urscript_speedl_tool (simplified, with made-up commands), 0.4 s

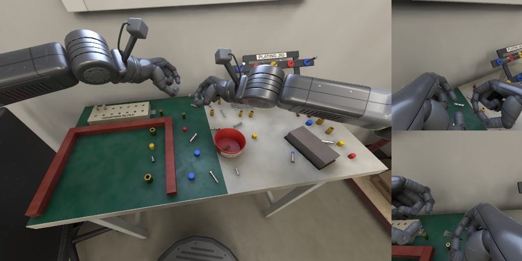R -11 307 385, -73 68 5, 6 -1 100, 0, tips 18 37 106, 19 54 108, 7 45 63, -10 42 56, -22 41 51. L -54 261 386, 63 78 1, -5 5 -100, 11, tips 17 -28 106, 17 -65 108, 7 -44 74, -10 -40 66, -22 -39 59. Base. Camera 406, -2 76 64, 100 2 0

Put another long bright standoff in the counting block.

right: speedl(in_tool([0.001, -0.005, -0.011, -0.07, 0.08, 0.07]), a=5)
right: rq_move(255)
right: set_thumb([0.000, 0.000, 0.000])
right: set_index([0.000, 0.000, 0.000])
right: set_middle([0.000, 0.000, 0.000])
right: set_ring([0.000, 0.000, 0.000])
right: set_little([0.000, 0.000, 0.000])
left: speedl(in_tool([0.021, -0.002, 0.041, -0.01, 0.11, 0.04]), a=5)
left: rq_move(225)
left: set_thumb([0.000, 0.000, 0.000])
left: set_index([0.000, 0.000, 0.000])
left: set_middle([0.000, 0.000, 0.000])
left: set_ring([0.000, 0.000, 0.000])
left: set_little([0.000, 0.000, 0.000])
set_base([0.000, 0.000, 0.000])
